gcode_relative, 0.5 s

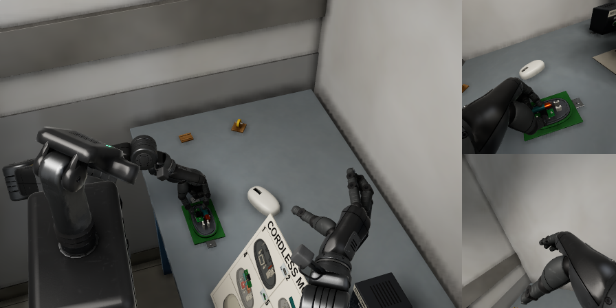R 438 -35 508, -5 98 -20, 90 14 42, 96, tips 15 -12 123, 21 106 124, 4 106 125, -13 107 122, -28 104 102. L 268 357 53, 7 -37 -93, -99 -14 -1, 9, tips 16 -30 124, 15 -64 125, 7 -44 74, -10 -41 65, -21 -39 59. Base. Camera 114 -647 1300, 17 68 -72, 97 -24 0

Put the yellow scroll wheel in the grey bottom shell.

T1 G91 G1 X-0.1 Y0.3 Z0.0
T2 G91 G1 X-7.3 Y44.5 Z36.8 A0.0 B0.0 C0.0 S8.9
T2 M100 (middle) 0.0 -0.1 1.0
T2 M100 (ring) 0.0 0.0 1.0
